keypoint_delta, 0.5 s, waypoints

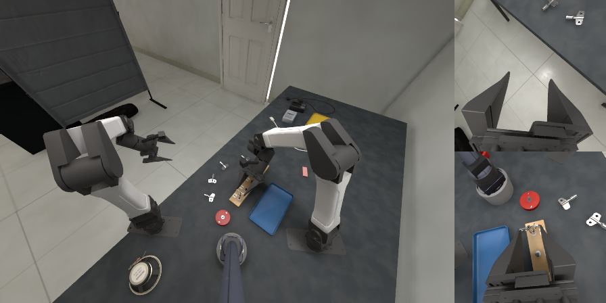R 56 565 275, -47 68 -56, -75 2 66, 37. L -251 529 448, 53 79 30, -6 39 -92, 75. Camera 641, 0 76 65, 100 0 0

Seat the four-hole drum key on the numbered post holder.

R501509503493496502509498489 L500500500
